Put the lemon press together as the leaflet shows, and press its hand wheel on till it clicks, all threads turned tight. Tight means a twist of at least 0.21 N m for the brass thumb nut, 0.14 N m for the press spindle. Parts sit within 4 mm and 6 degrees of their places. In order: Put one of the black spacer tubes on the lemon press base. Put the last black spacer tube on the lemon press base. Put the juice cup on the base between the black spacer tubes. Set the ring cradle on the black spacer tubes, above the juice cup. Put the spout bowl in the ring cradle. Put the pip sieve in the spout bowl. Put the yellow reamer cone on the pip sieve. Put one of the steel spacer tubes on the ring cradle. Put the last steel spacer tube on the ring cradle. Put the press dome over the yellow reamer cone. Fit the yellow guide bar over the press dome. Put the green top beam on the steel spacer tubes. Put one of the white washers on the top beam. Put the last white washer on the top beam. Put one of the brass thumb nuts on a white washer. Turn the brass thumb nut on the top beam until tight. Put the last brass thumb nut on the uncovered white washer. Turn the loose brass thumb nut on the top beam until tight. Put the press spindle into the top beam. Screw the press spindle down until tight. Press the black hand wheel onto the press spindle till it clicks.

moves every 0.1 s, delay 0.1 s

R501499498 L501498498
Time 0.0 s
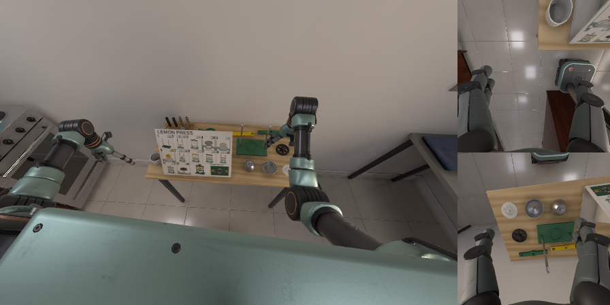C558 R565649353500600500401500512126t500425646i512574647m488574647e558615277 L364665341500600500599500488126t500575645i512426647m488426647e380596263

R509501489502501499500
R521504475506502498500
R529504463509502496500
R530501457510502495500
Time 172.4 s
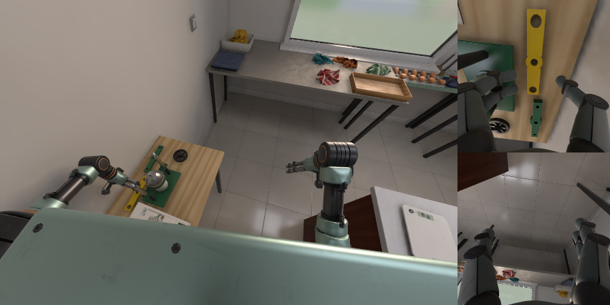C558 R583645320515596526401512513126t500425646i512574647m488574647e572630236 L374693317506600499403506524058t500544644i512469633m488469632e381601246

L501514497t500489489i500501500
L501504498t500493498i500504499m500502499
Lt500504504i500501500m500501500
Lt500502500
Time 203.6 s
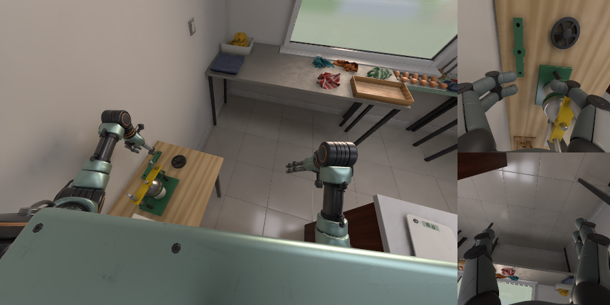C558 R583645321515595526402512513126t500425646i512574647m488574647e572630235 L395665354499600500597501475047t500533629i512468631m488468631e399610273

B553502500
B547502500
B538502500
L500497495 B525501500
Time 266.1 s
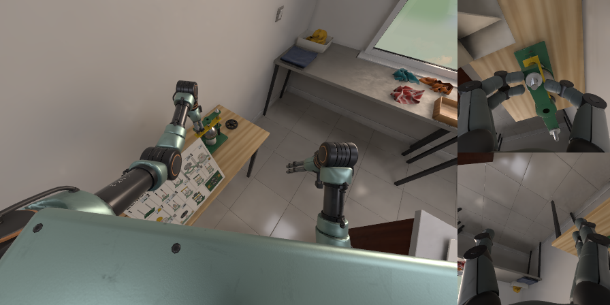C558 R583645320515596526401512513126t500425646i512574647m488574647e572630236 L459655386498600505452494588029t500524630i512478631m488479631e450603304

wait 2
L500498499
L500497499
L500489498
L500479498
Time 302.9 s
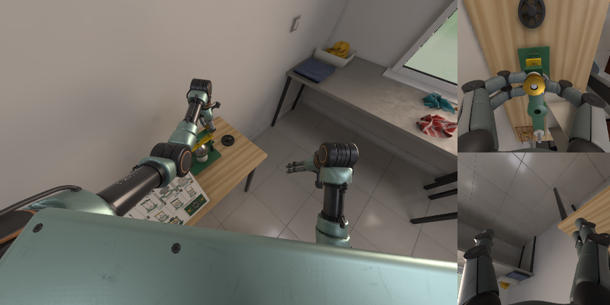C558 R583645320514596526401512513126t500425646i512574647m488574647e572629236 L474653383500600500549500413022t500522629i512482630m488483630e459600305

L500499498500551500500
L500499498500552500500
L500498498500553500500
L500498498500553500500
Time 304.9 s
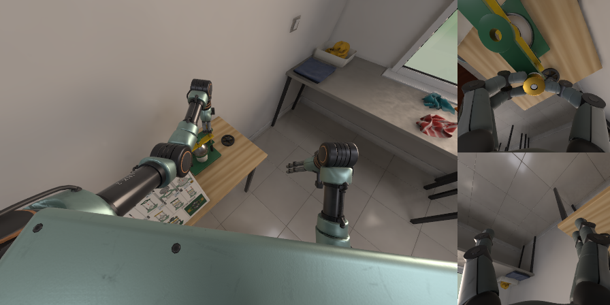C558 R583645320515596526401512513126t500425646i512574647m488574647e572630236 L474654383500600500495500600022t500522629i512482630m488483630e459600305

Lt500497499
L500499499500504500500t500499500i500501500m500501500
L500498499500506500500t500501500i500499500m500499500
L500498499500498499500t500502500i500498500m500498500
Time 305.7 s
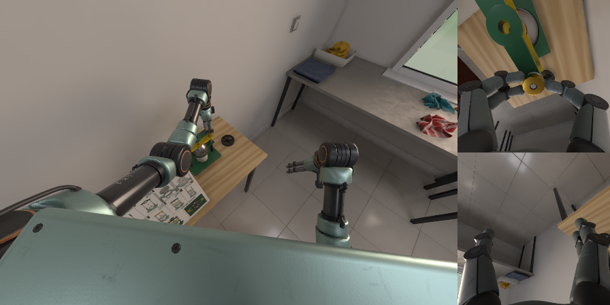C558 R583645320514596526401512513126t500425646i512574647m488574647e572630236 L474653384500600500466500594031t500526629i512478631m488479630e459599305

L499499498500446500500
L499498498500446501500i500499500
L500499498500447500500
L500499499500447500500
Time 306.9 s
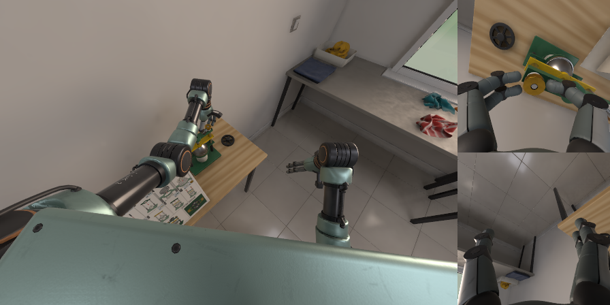C558 R583645320514596526401512513126t500425646i512574647m488574647e572630236 L474653384500600500468500405035t500527629i512475631m488475630e459599305

L499499499500446500500
L499499499500446500500
L500498499500446500500
L500499498500446500500
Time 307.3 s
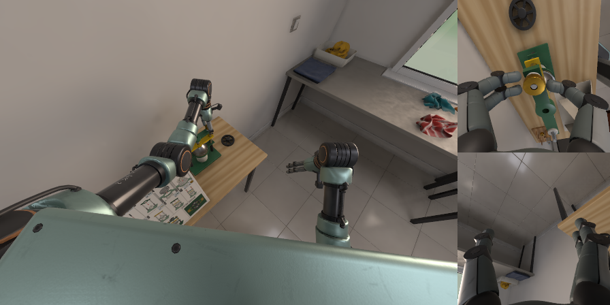C558 R583645320514596526401512513126t500425646i512574647m488574647e572630236 L474653384500600500547500412035t500527629i512475631m488475630e459599305

L500499498500445500500
L499499499500446500500
L499498499500446500500
L499499499500446500500
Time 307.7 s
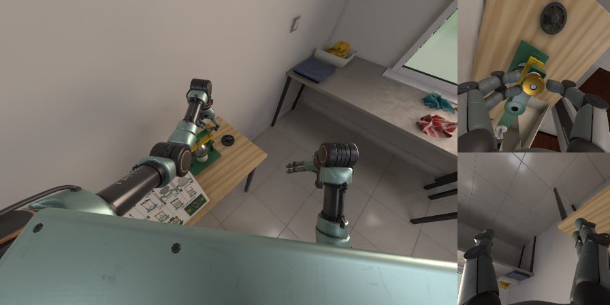C558 R583645320514596526401512513126t500425646i512574647m488574647e572630236 L474653384500600500597499474035t500527629i512475631m488475630e459599305

L500499498500445500500
L500499498500446501500
L500499499500446501500
L500499499500445500500
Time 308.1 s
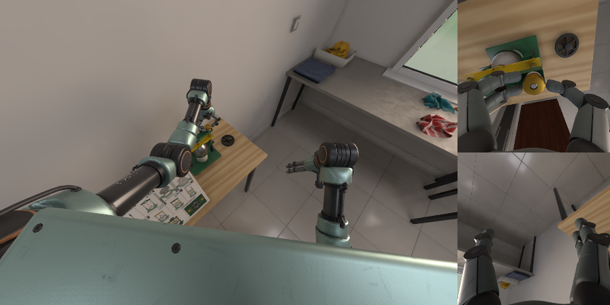C558 R583645320515596526401512513126t500425646i512574647m488574647e572630236 L474653383500600500584500554035t500527629i512475631m488475630e459600305

L499499499500450500500
L499499498500468500500
hold
L499499499500498500500
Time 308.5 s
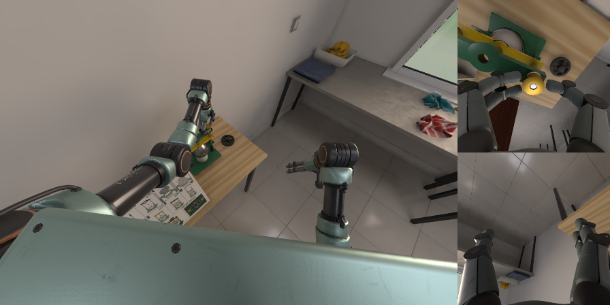C558 R583645320514596526401512513126t500425646i512574647m488574647e572630236 L474653383500600500541500591035t500527629i512475631m488475630e459599305

hold
hold
L500499498500501500500t500495501i500504500m500504501
Li500505500
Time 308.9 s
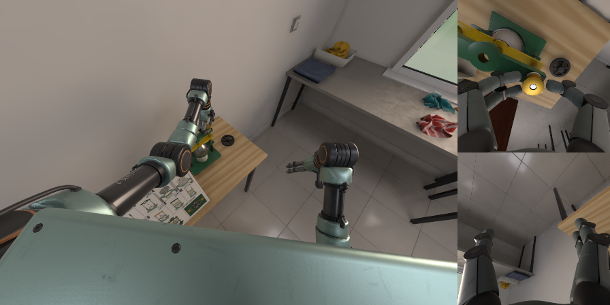C558 R583645320514596526401512513126t500425646i512574647m488574647e572630236 L474653384500600500540500592035t500527629i512475631m488475630e459599305

L500499498500502500500t500495500i500505500m500505500
L499499499500503500500t500502500i500505500m500505500
L499499498500505500500i500505500m500505500
L499499498500508500500i500505500m500502500
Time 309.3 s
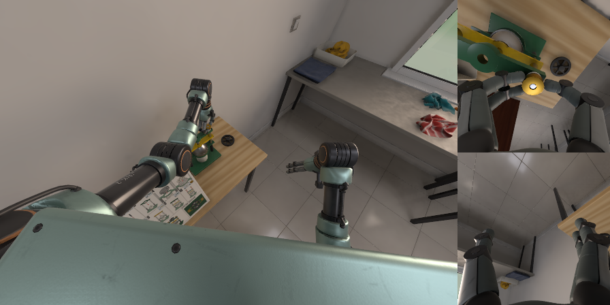C558 R583645320514596526401511513126t500425646i512574647m488574647e572630236 L474653384500600499544500590027t500524630i512480631m488480631e459599305

L500499499501517500500t500498499i500501499m500501499
L500499500501527500500t500494498i500502498m500502498
L500499500500538500500t500492496i500505497m500505497
L500499500500547500500t500493497i500506497
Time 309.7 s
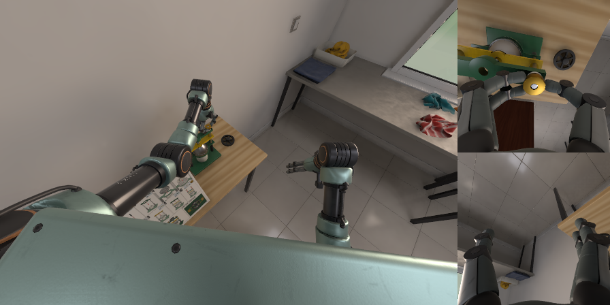C558 R583645320515596526401512513126t500425646i512574647m488574647e572630236 L474653384500600500570500572024t500523629i512481630m488482630e459600305

L500498499500551499500t500494498i500507498m500505498
L500498499500552499500t500496499i500506498m500505499
L499498499500552500500t500495498
L500498499500552500500t500494497i500507497m500506498
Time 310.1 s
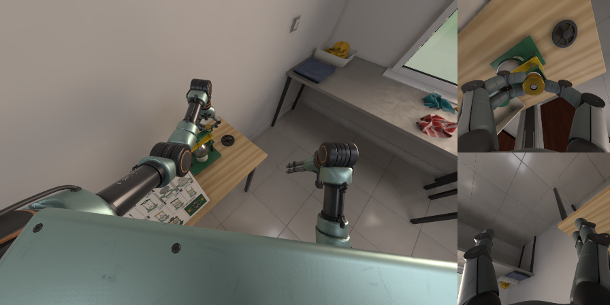C558 R583645320515596526401512513126t500425646i512574647m488574647e572630236 L474653384500600500600500503022t500522629i512482630m488483630e459599305

L500499499500552500500t500493497
L500499499500553500500t500494498i500506498
L500499499500551499500t500493497
L500499499500552499500
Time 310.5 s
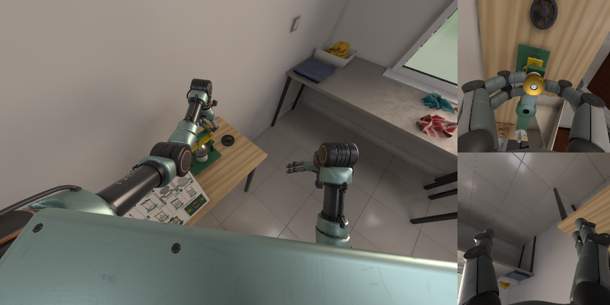C558 R583645320515596526401512513126t500425646i512574647m488574647e572630236 L474654384500600500573500432022t500522629i512482630m488483630e459599306

L500499499501553500500i500506497
L500499499501552500500
L500499499500552500500t500494498
L500499499500551500500t500493497
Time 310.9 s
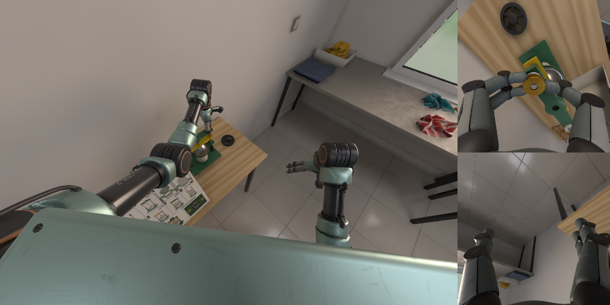C558 R583645320515596526401512513126t500425646i512574647m488574647e572630236 L474654384500600500503500400022t500522629i512482630m488483630e459600305

L500499498500552500500
L500499498500553500500
L500499499500552500500
L500499499500552500500
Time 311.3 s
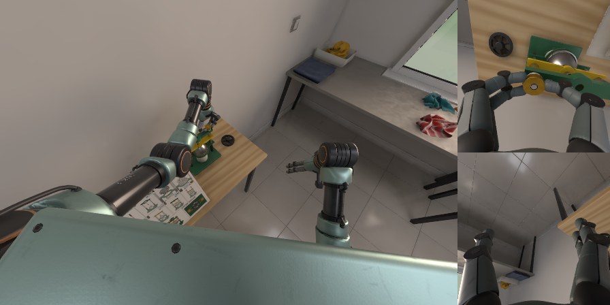C558 R583645320515596526401512513126t500425646i512574647m488574647e572630236 L474654384500600500432500427022t500522629i512482630m488483630e459600305

L499499498500552500500
L499499499500552500500
L499499499500551500500
L499499499500552500500
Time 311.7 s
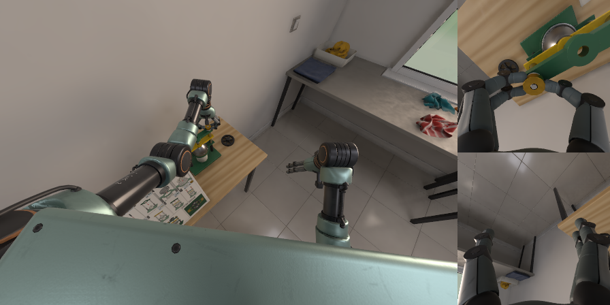C558 R583645320514596526401511513126t500425646i512574647m488574647e572630236 L474654384500600500400500497022t500522629i512482630m488483630e459599305

L499499499500553500500
L499499499500552500500
L500499499500552500500
L500499499500552500500
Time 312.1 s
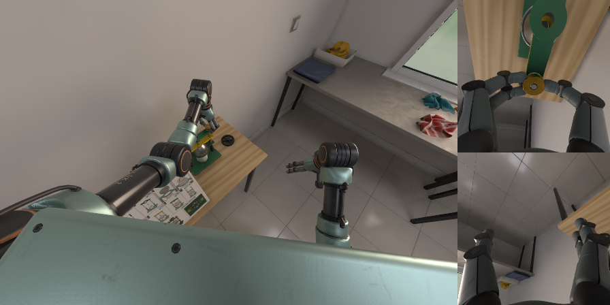C558 R583645320514596526401511513126t500425646i512574647m488574647e572630236 L474654384500600500428500569022t500521629i512482630m488483630e459599306

L499499499500551499500
L499499499500548499500
L499499499501530500500
Lt500495498i500505498m500505498
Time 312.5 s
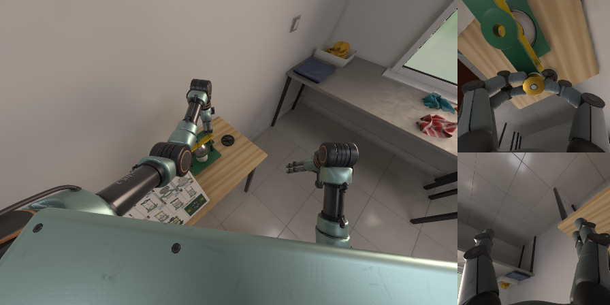C558 R583645320514596526401512513126t500425646i512574647m488574647e572630236 L474654384500600500491500600022t500521629i512482630m488483630e459599306

Lt500496498i500504498m500504498
hold
L500499499500501500500t500497499i500503499m500503499
L500499499500504500500t500499500i500501500m500501500
L500499499500506500500t500501500i500499500m500499500
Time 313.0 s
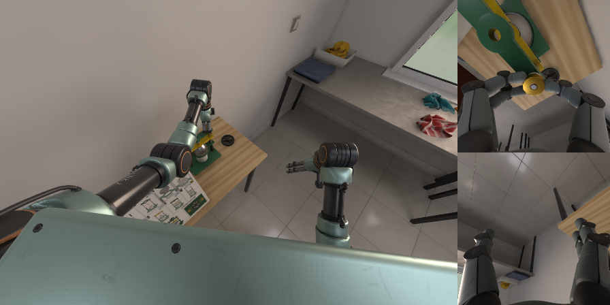C558 R583645320514596526401512513126t500425646i512574647m488574647e572630236 L474654384500600500495500600022t500522629i512482630m488483630e459600305

L500499499500498500500t500502500i500498500m500498500
L500499499500486500500t500503500i500497500m500497500
L500499499500469500500t500504500i500496500m500496500
L499499499500454500500i500495500m500494500
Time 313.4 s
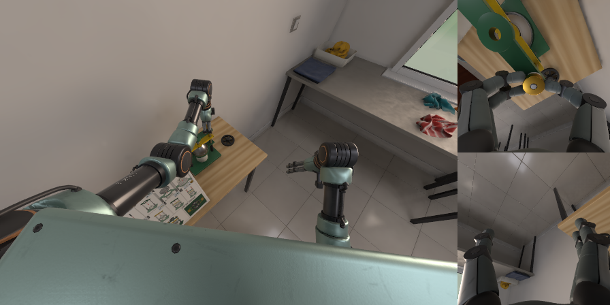C558 R583645320514596526401512513126t500425646i512574647m488574647e572630236 L474654384500600500490500599027t500524629i512479631m488481630e459600305

L499499498500447500500
L499499498500445500500
L500499498500447500500
L500498499500446500500t500499500
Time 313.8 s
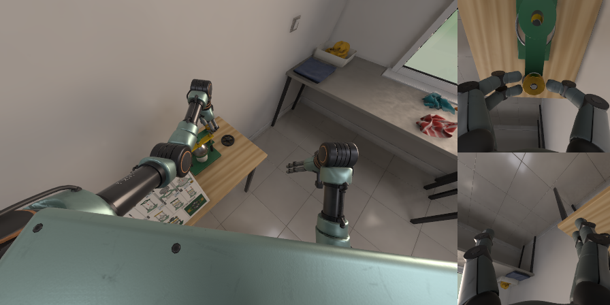C558 R583645320514596526401511513126t500425646i512574647m488574647e572630236 L474654384500600500424500565035t500527629i512475631m488475631e459600305

L499498499500445500500t500499500
L499499499500445500500
L499499498500446500500
L500499498500445500500
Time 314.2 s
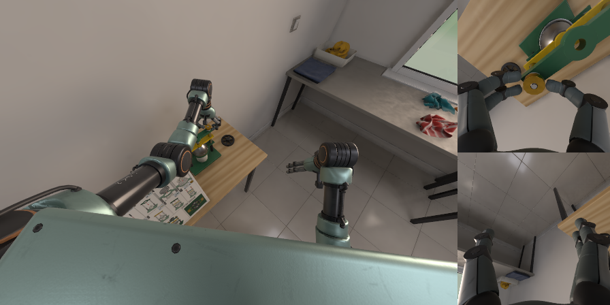C558 R583645320514596526401512513126t500425646i512574647m488574647e572630236 L474654384500600500401500490034t500526629i512474631m488475631e459599305

L500499499500447500500
L500499499500445500500
L499499499500446500500
L499499498500446500500
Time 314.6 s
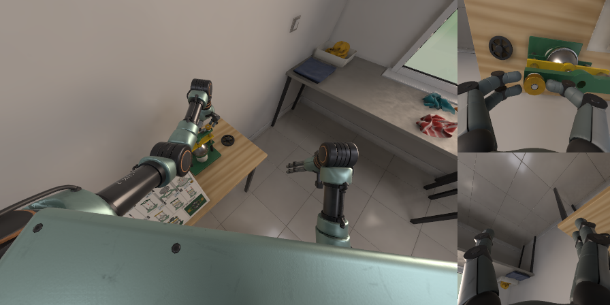C558 R583645320514596526401512513126t500425646i512574647m488574647e572630236 L474654384500600500441500420034t500526629i512474631m488475631e459599306

L499499498500445500500
L499499498500447500500
L499499499500447500500
L500499499500445500500
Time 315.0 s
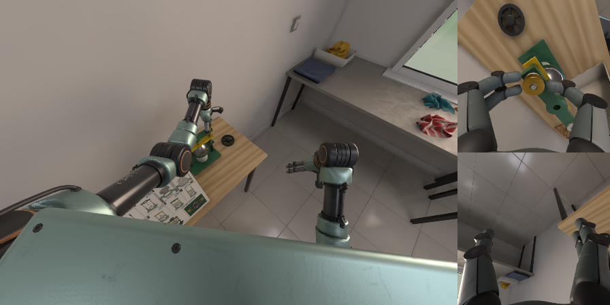C558 R583645320514596526401512513126t500425646i512574647m488574647e572630236 L474654383500600499518499402034t500526629i512474631m488475631e459599305

L500499499500446501500
L500499499500446501500
L500499499501446500500
L499499498501446500500
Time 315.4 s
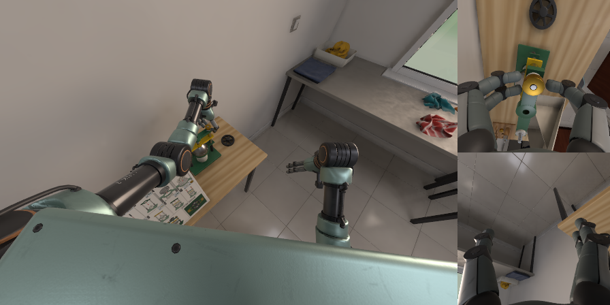C558 R583645320515596526401512513126t500425646i512574647m488574647e572630236 L474654384500600499585500447034t500526629i512474631m488475631e459599306

L499499498500445500500
L499498499500446500500
L499498499500446500500
L500499499500447500500
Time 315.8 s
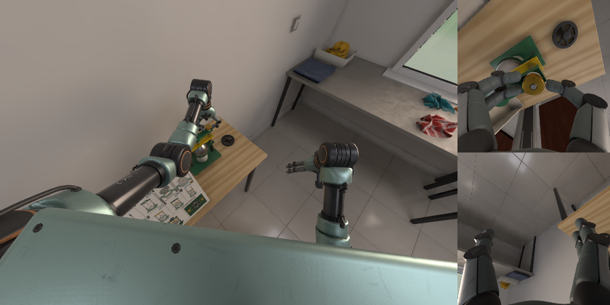C558 R583645320514596526401512513126t500425646i512574647m488574647e572630236 L474654384500600500596500526034t500526629i512474631m488475631e459599305

L500499499500447500500
L500499498500450500500
L499499498500468500500
L499499499500489500500
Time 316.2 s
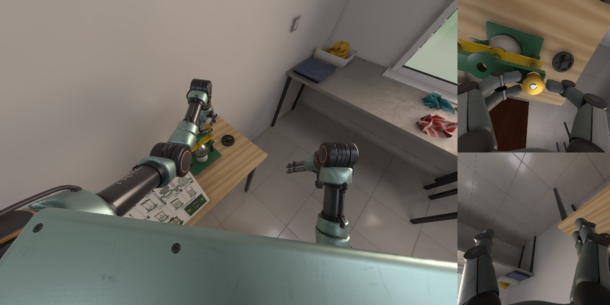C558 R583645320514596526401512513126t500425646i512574647m488574647e572630236 L474654384500600500549500587034t500526629i512474631m488475631e459600305

hold
L500499499500500500500
L500499498
Lt500496500i500505499m500504500
Lt500495500m500505500
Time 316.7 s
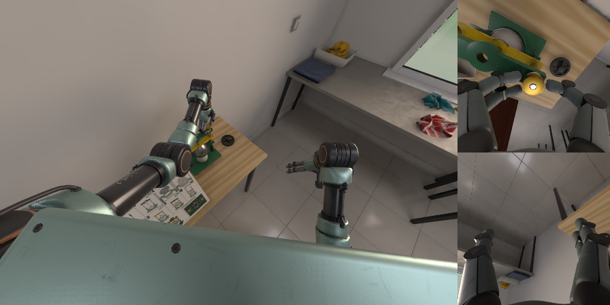C558 R583645320514596526401512513126t500425646i512574647m488574647e572630236 L474654384500600500540500591034t500526629i512474631m488475631e459599305

L499499499500501500500i500505500m500505500
L499499499500502500500t500502500i500505500m500505500
L499499498500503500500i500505500m500505500
L499499498500505500500t500502500i500501500m500501500
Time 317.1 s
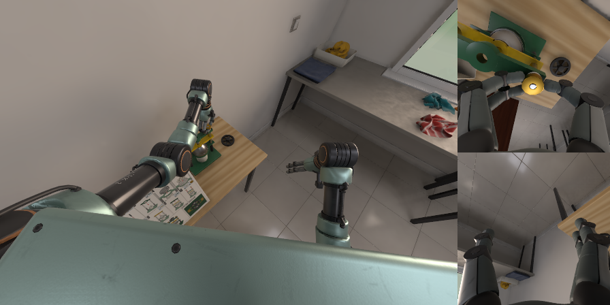C558 R583645320514596526401511513126t500425646i512574647m488574647e572630236 L474654384500600500541500591026t500523630i512479631m488480631e459599305

L500499499500508500500t500497499i500501499m500501499
L500499500500517500500t500493498i500503498m500503498
L500499499500527500500t500492496i500506497m500505497
L499499499501538500500t500494497
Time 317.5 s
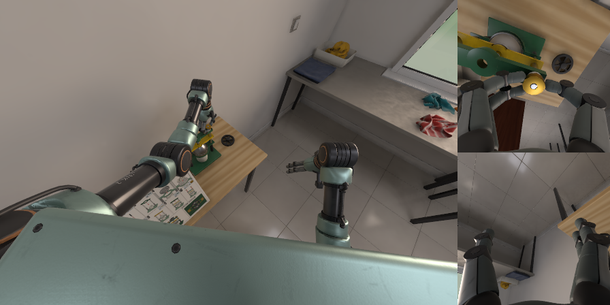C558 R583645320515596526401512513126t500425646i512574647m488574647e572630236 L474654384500600499555501583025t500523629i512481630m488482630e459599306

L499498499501547500500t500494498i500507497m500505498
L499498499500551500500t500496499i500506498m500504499
L499498499500551500500t500495498
L500498500500552499500t500495498
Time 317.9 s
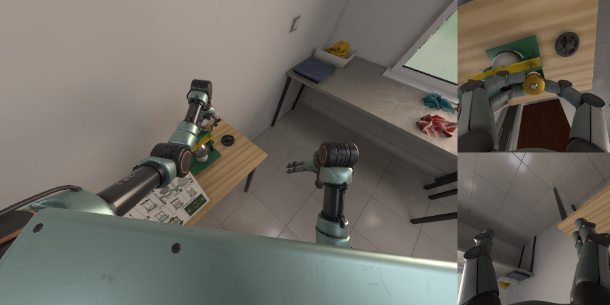C558 R583645320514596526401511513126t500425646i512574647m488574647e572630236 L474654383500600500595500533023t500522629i512481630m488483630e459600305

L500499500500552499500t500494498i500507498
L500499499500552500500t500494497i500507497m500505498
L500499499500551500500t500493497i500508497m500506498
L500499499500552500500
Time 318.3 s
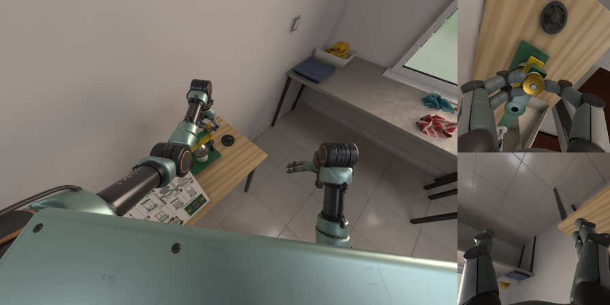C558 R583645320515596526401512513126t500425646i512574647m488574647e572630236 L474654384500600500590500456022t500522629i512481630m488483630e459599306

L500499499500553500500t500494497i500507497m500504498
L501499499500552500500t500493497m500505498
L501499499500552499500
L501499499500552499500
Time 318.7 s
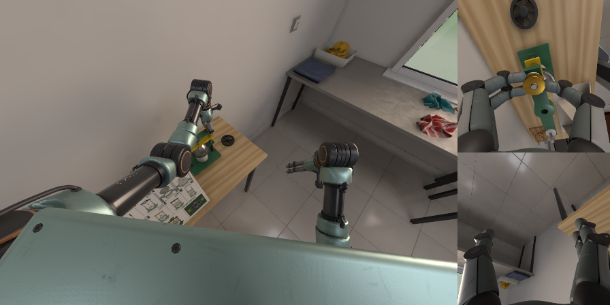C558 R583645320515596526401512513126t500425646i512574647m488574647e572630236 L474654384500600500533500405022t500522629i512482630m488484630e459599305

L501499499500552500500
L501499498500551500500
L501499498500552500500
L501499498500552500500
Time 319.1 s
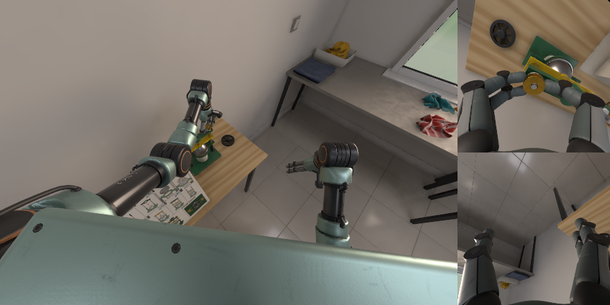C558 R583645320515596526401512513126t500425646i512574647m488574647e572630236 L474654384500600500456500410022t500522629i512482630m488484630e459600305

L500499498500552500500
L500499498500552500500
L500499498500552500500
L500499498500552500500t500494497m500503498
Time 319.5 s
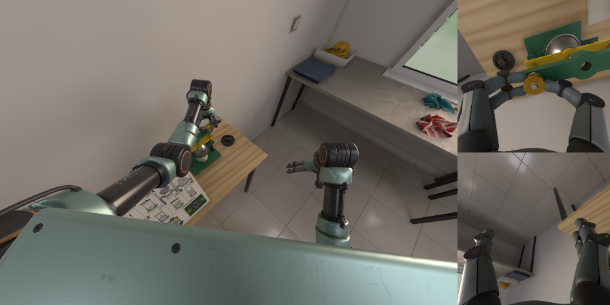C558 R583645320515596526401512513126t500425646i512574647m488574647e572629236 L474654384500600500405500468022t500522629i512481630m488484630e459599305

L500499498500551500500t500493497i500507497m500503499
L500499498500552500500
L500499497500550500500
L499499497500538500500
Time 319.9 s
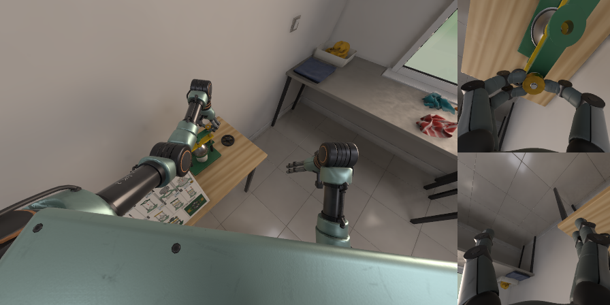C558 R583645320515596526401512513126t500425646i512574647m488574647e572629235 L474654384500600500410500544022t500522629i512482630m488484630e459599305

L499499498500498500500
hold
hold
hold
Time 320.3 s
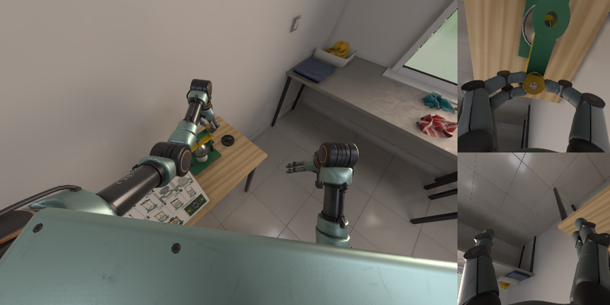C558 R583645320514596526401512513126t500425646i512574647m488574647e572629236 L474654384500600500419501558021t500522629i512482630m488484630e459599305

hold
L500499499500506500500
L500499499500512500500t500489494i500510495m500507496
L499498498501515500500t500485492i500513494m500510495
